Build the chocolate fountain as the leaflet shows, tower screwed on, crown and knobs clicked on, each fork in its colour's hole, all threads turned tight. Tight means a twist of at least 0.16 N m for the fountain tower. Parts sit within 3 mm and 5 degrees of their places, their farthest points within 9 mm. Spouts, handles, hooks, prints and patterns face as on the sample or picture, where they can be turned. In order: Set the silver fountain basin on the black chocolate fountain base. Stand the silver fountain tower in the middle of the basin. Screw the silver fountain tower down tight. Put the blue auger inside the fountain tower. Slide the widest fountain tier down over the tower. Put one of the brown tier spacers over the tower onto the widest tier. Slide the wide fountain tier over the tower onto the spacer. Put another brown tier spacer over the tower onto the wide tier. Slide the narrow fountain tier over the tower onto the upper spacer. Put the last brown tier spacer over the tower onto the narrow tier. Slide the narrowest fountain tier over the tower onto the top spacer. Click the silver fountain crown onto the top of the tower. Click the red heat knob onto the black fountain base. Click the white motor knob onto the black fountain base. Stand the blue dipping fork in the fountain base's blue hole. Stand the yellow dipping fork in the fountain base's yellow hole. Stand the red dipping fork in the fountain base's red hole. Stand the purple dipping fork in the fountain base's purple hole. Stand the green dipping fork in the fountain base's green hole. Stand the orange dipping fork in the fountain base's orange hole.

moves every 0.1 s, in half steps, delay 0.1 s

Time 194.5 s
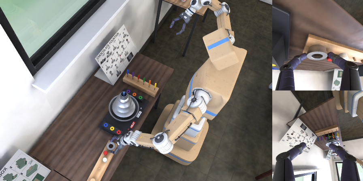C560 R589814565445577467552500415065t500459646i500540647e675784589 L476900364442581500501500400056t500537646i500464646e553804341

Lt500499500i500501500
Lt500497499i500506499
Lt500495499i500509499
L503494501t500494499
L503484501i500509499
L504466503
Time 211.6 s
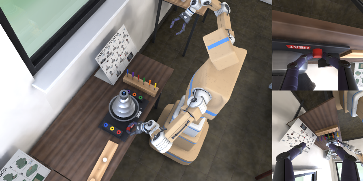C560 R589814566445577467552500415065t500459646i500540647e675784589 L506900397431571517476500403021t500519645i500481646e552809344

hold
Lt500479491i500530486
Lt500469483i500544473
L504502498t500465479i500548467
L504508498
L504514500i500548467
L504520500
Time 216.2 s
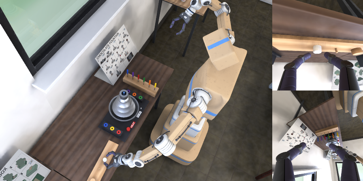C560 R589814565445577467552500415065t500459646i500540647e675784589 L469897340432571517475500403035t500526646i500474647e555806340

L495510503t500495500i500505500
L498502501t500495500i500505500
Lt500495500i500505500
Lt500498499i500505498
Lt500495497i500510496
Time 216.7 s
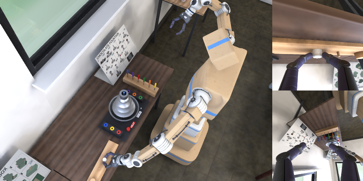C560 R589814565445577467552500415065t500459646i500540647e675784589 L467900340432571517476500403024t500520646i500479647e553811343

Lt500493497i500512495
L503494501i500511496
L504482500t500492498
L512466497i500510497
L543456488500506500500
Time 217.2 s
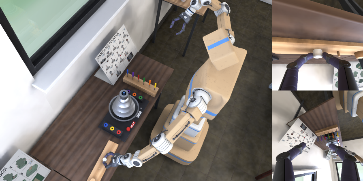C560 R589814565445577467552500415065t500459646i500540647e675784589 L467899340432571517476500403023t500520646i500481646e554810342

L577454485500512500500
L603468493500514500500
L613486510501514502500
L613498528501512502500
L612500544502514499500
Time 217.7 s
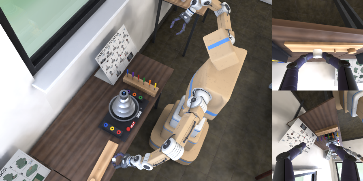C560 R589814565445577467552500415065t500459646i500540647e675784589 L486892339433571522468499405023t500520646i500481646e565796330

Re499500503 L602500560502514499500e535476481
L595500570502514499500
L587500580502512499500
L580500584500512500500
L571500592500514500500
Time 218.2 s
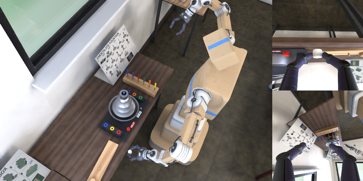C560 R589814565445577467552500415065t500459646i500540647e675784589 L512892354436571530458500409023t500520646i500481646e573790326

L565500598500514500500
L557500601502512499500
L552500604503512501500
L546502609503514501500
L538502611500512500500
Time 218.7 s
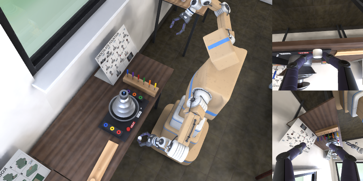C560 R589814566445577467552500415065t500459646i500540647e675784589 L529893380439571536448500414023t500520646i500481646e569795328

L530500614500512500500
L522500616500512500500
L516500617502514499500
L507500616502514499500
L497498614501512502500
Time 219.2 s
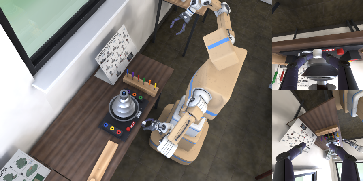C560 R589814566445577467552500415065t500459646i500540647e675784589 L536894409444571543439500421023t500520646i500481646e558810339

L487498613501512502500
L480500598500510500500
L475498581500508500500
L479498554500506500500
L487498528
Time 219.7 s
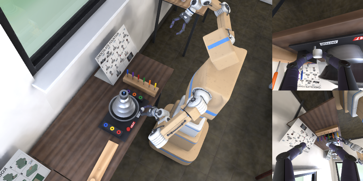C560 R589815566445577467552500415065t500459646i500540647e675784589 L532894437448570548432500427023t500520646i500481646e548819354

L494498512
L499498503500502500500
hold
hold
hold
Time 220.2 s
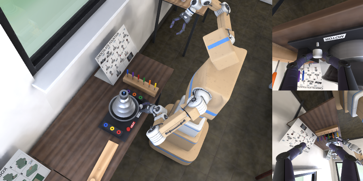C560 R589814566445577467552500415065t500459646i500540647e675784589 L530894441449570549430500428023t500520646i500481646e546819357

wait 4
L503498496
hold
hold
hold
Lt500487495i500516495
L503500496t500482493i500523491
L505504496t500482492i500524490
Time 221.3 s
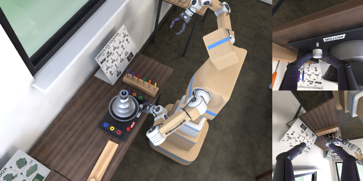C560 R589814566445577467552500415065t500459646i500540647e675784589 L530894441449570549430500428022t500519646i500481646e546819357

L504506494i500525490
L505508496
L505506496
L505506496
L504508498
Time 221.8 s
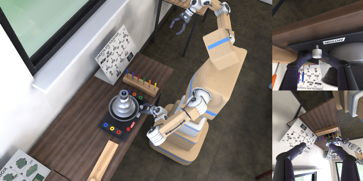C560 R589814566445577467552500415065t500459646i500540647e675784589 L531896440449571549430500428021t500518645i500480646e547820357

L502508499
L502508499
L501508497
L504508498
L504506498
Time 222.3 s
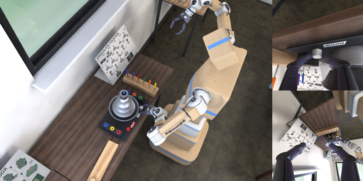C560 R589815566445577466552500415065t500459646i500540647e675784589 L531899440449570549430500428021t500518645i500480646e547821358

L504506498
hold
hold
hold
Lt500475487i500538479
Lt500466480i500548467
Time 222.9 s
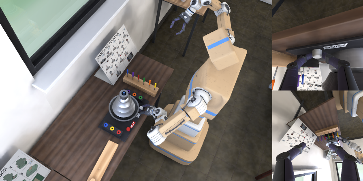C560 R589815566445577466552500415065t500459646i500540647e675784589 L531900440449570549430500428021t500518645i500480646e547822358

L503502496t500466479i500549466
L503508496t500466479
L504514498
L505520497t500467480
L505524497
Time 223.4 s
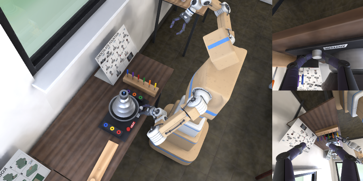C560 R589814566445577467552500415065t500459646i500540647e675784589 L530901440449570550430500428020t500517644i500481646e547823358

L505524496
L506522495
hold
hold
L506510495t500482492i500528487
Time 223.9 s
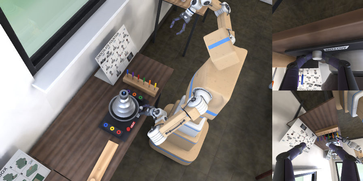C560 R589815566445577466552500415065t500459646i500540647e675784589 L530902440448569550431500428019t500517644i500481645e548824359

L506500495t500499500i500501500
L505498496t500502500i500498500
L505498496t500503500i500497500
L508488494t500507500i500494500
L513470494499500498500t500509501i500493501
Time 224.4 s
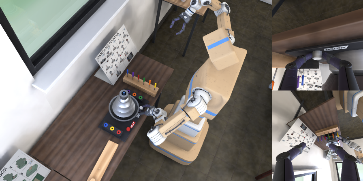C560 R589815566445577467552500415065t500459646i500540647e675784589 L531902440449570549430500428026t500521645i500478646e548823358

L523442507496504497500t500506501
L533422522494506496500
L528430540496506495500i500499500e467462523
L517450549496506495500e451456550
L509460556496506495500e441448575
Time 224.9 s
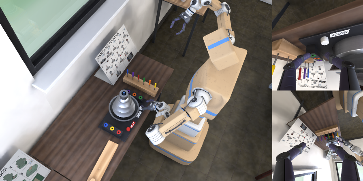C560 R589814566445577467552500415065t500459646i500540647e675784589 L537887445453574549428500431039t500528646i500472647e545817358

L502462555496506495500t500501500
L490462554493506495500
L480460556491506495500
L469454564491506495500
L463446575490506494500
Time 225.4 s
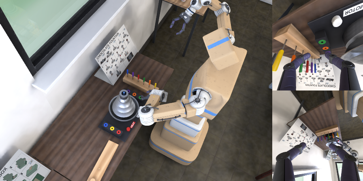C560 R589815566445577467552500415065t500459646i500540647e675784589 L535877460459577548423499436040t500529646i500472647e532803381

L455442582489508492500
L451440583489508492500
L448450581492508493500e503452561
L442458583492510493500
L434472585492510493500
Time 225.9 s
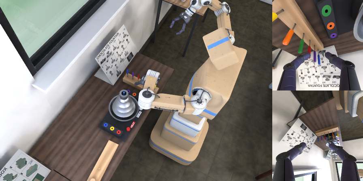C560 R589815566445577467552500414065t500459646i500540647e675784589 L523864482467583544419499441040t500529646i500472647e530789400

L432484586493510495500
L436496575494508496500
L444502563494506496500
L457504545496504497500
L475502526499504498500
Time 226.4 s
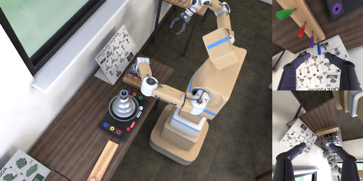C560 R589815566445577467552500414065t500459646i500540647e675784589 L507862502475588540415500448040t500529646i500472647e535787420

L487502511
L496500500
hold
hold
hold
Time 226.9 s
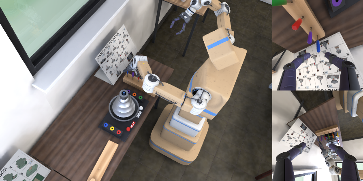C560 R589814566445577467552500415065t500459646i500540647e675784589 L504863505476588540414500449040t500529646i500472647e537787426

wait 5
L502496495
hold
hold
hold
L499504498t500496500i500505500
L498512501
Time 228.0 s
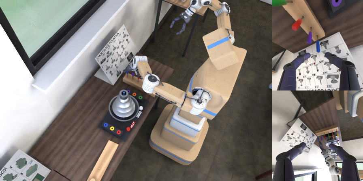C560 R589815566445577466552500415065t500459646i500540647e675784589 L504863505476588540414500449040t500529646i500472647e537787426

L495522503t500496500i500505500
L492528506t500496500i500505500
L491530504t500496500i500505500
L494528505t500496500i500505500
L495518503t500496500i500505500
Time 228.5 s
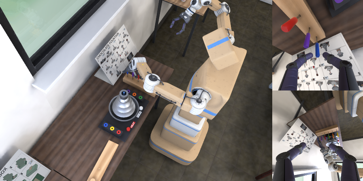C560 R589815566445577466552500415065t500459646i500540647e675784589 L502870507476588540414500449025t500522646i500480647e539792429

L498512501t500496500i500505500
L499504498t500496500i500505500
Lt500496500i500505500
Lt500496501i500505500
Lt500496501i500500499
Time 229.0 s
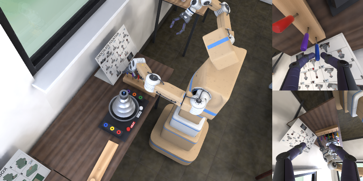C560 R589815566445577466552500415065t500459646i500540647e675784589 L501873508476588540414500449013t500516646i500486647e540794431

Lt500496500i500499499
Lt500499499i500502499
Lt500497499i500509498
Lt500498499i500509498
L503488496i500507498
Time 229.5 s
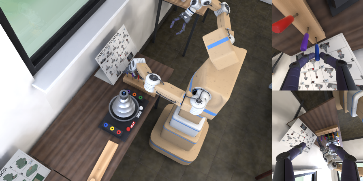C560 R589815566445577466552500415065t500459646i500540647e675784589 L501873508476588540414500449009t500513646i500487647e540794431

L502478495
L502464495i500505498
L502452495
L501434493500498500500
L499422485500496500500
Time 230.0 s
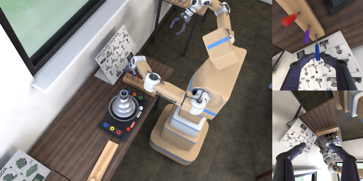C560 R589815566445577466552500415065t500459646i500540647e675784589 L501865507476588540414500449009t500513646i500488647e540790430

L490416460500492500500
L481424432500488500500e479448448
L474434413500488500500
L471442403500488500500t500496498i500506498
L469446399499488498500t500495498
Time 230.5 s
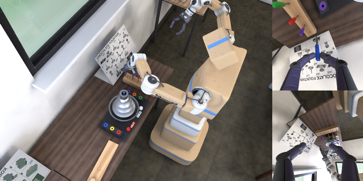C560 R589814566445577466552500415065t500459646i500540647e675784589 L497848496472588539418500442009t500513646i500488647e535778418

L469448402499488498500i500507498
L469448404499490498500
L470448401500490500500
L471448403500488500500
L468448400500488500500
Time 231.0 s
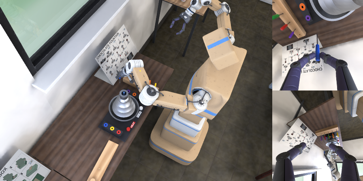C560 R589815566445577466552500415065t500459646i500540647e675784589 L488833469469588536425500434009t500513646i500488647e532771397

L469448402497488499500e514466447
L470448401497488499500e520460448
L471452403500488500500e521466450
L468462400500488500500e519476451
L469494402500488500500e512498452
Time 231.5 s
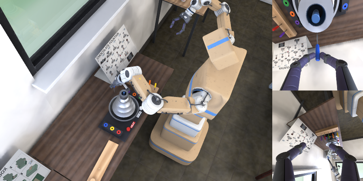C560 R589815566445577466552500415065t500459646i500540647e675784589 L479821444465588532433500426009t500513646i500488647e536764380

L469528404498488501500e506520453
L472556409498488501500e503536454
L473568415500488500500e502540457
L477576424500488500500e502546462
L481580432500488500500e501548469
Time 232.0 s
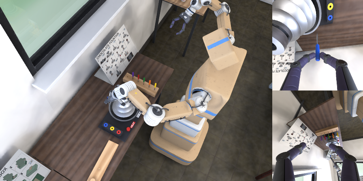C560 R589814566445577466552500415065t500459646i500540647e675784589 L471832421462588528441501419009t500513646i500488647e538768366

L482586435500488500500
L481586438499488503500
L484578443499488503500
L486566453501490502500
L492542469
